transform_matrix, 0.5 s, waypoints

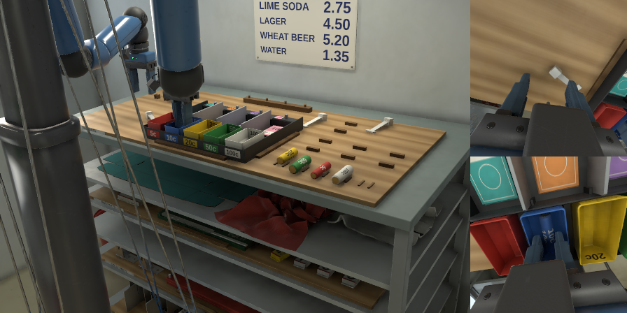R 358 67 62, 0 0 -100, 0 -100 0, 22. L 446 321 108, 0 0 -100, 13 -99 0, 59. Base. Camera -600 -883 514, 72 58 -39, 61 -79 -5
right matrix: 1.000 0.001 0.000 0.358 0.001 -1.000 0.002 0.067 0.000 -0.002 -1.000 0.062; gripper: 0.022
left matrix: 0.991 0.134 -0.001 0.446 0.134 -0.991 -0.001 0.321 -0.001 0.001 -1.000 0.108; gripper: 0.059
base: 0.000 0.000 0.000

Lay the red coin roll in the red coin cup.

right matrix: 1.000 0.001 -0.001 0.357 0.001 -1.000 -0.005 0.003 -0.001 0.005 -1.000 0.110; gripper: 0.033
left matrix: 0.991 0.134 -0.001 0.446 0.134 -0.991 -0.001 0.321 -0.001 0.001 -1.000 0.109
